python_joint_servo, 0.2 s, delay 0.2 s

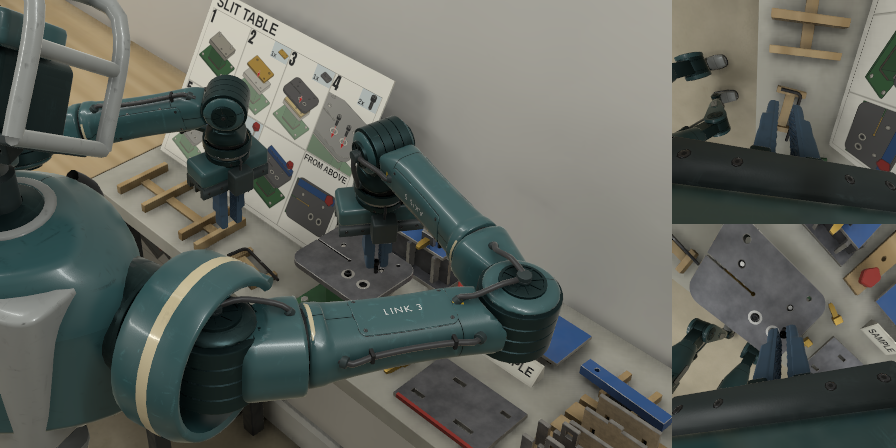R joints 84 47 -83 107 -97 85 -160, 470 -175 141, 13 9 -99, 63 -77 1, 8. L joints 68 21 -68 89 65 -105 -51, 490 89 92, 3 8 -100, 93 -38 0, 14. Torso joints 424. Base. Camera -498 -694 1070, 67 40 -62, 52 -86 0
right.servo_j([1.462, 0.822, -1.443, 1.869, -1.694, 1.489, -2.786])
right.gripper.move(0.008)
left.servo_j([1.181, 0.368, -1.193, 1.552, 1.130, -1.833, -0.896])
left.gripper.move(0.014)
torso.move(0.424)
base.move(0.000, 0.000, 0.000)

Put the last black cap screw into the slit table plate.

right.servo_j([1.446, 0.829, -1.445, 1.927, -1.693, 1.473, -2.823])
right.gripper.move(0.007)
left.servo_j([1.182, 0.368, -1.193, 1.553, 1.129, -1.833, -0.895])
